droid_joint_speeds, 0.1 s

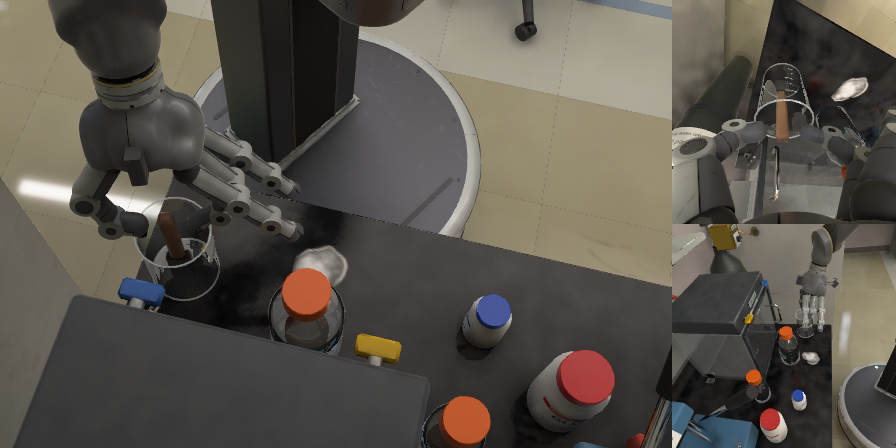R joints 76 9 -7 127 19 41 -165, 193 -450 117, 29 -18 -94, 65 76 5, 40, tips 0 -33 158, 30 124 157, 0 30 160, -30 124 158. Torso joints 651. Camera 547 -603 920, -27 31 -91, 72 70 3

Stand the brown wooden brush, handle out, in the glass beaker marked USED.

[-0.03, -0.10, -0.03, -0.05, -0.16, 0.16, 0.09, 0.74, 0.000, 0.000, 0.000, 0.000, 0.000, 0.000, 0.000, 0.000, 0.000, 0.000, 0.000, 0.000, 0.000]
